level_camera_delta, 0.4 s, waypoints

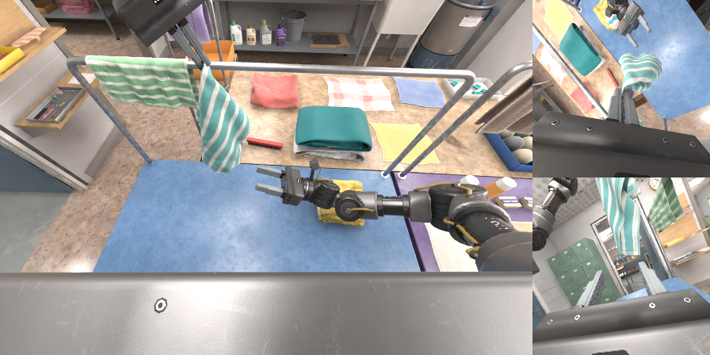R -16 487 301, -95 -32 7, 0 23 97, 60. L -119 198 377, 30 94 19, -80 35 -48, 2. Base. Head 0 58. Camera 1624, 0 85 53, 100 0 0

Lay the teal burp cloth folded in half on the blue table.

R482507500505501508490 L500500500500500500501 B500500500 E500500
